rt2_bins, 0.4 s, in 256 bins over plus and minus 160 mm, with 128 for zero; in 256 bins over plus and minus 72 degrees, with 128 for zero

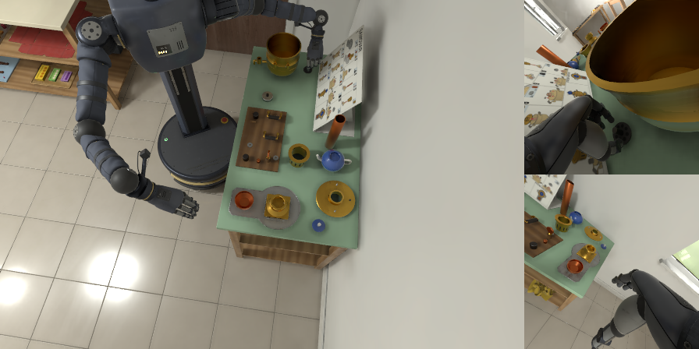R 667 -157 283, 0 0 -100, 51 86 0, 96, tips 15 -12 123, 21 106 124, 4 106 125, -13 107 122, -28 104 102. L 102 630 37, 0 0 -100, -86 51 0, 20, tips 15 -23 124, 15 -71 125, 6 -43 74, -10 -40 66, -21 -39 59. Base. Camera 1086 -44 1313, -37 16 -92, 38 93 1

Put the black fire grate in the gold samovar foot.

0 128 128 128 128 128 128 0 128 128 128 128 128 128 128 128 128 128 128 128 128 128 128 128 128 127 128 128 128 211 128 125 128 128 131 128 128 128 128 128 128 128 128 128 128 128 128 128
